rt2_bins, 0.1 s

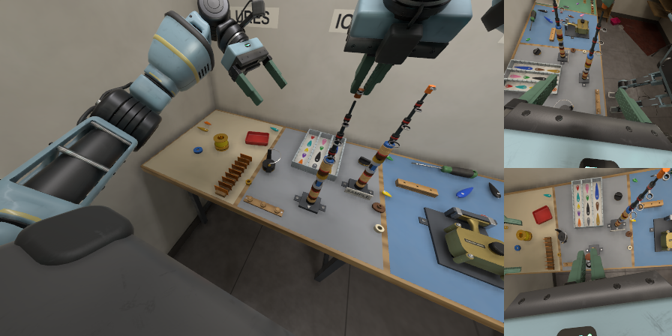R 577 -5 391, 42 6 -90, 12 -99 -1, 11. L 612 183 338, -12 -77 -63, -99 16 -1, 109. Base. Head 26 46. Camera 202 35 505, 63 30 -72, 44 -90 0

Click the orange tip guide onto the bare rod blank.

0 128 128 125 128 128 128 241 128 128 128 128 128 128 1 128 128 128 128 128
